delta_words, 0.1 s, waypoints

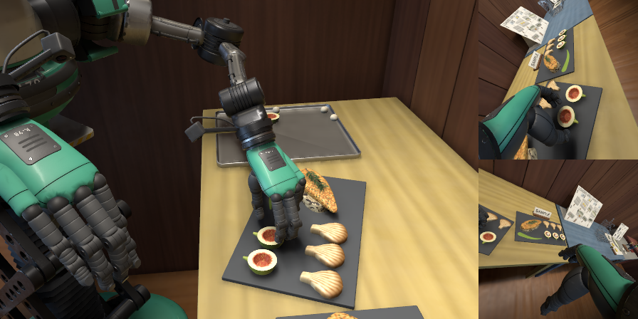R -170 278 311, 0 100 0, 85 0 -52, 96, tips 15 -12 123, 21 106 124, 4 106 125, -13 107 122, -28 104 102. L 37 452 535, 1 100 0, -52 0 85, 54, tips 15 -12 124, 24 -81 125, 6 -81 125, -10 -41 63, -21 -39 58. Base. Camera 504, -2 51 86, 100 4 0

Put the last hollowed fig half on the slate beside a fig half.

R away 1 L right 2 up 22 away 38 ccw 1 open 3t500501500i499498500m500498500r500500501l500500500
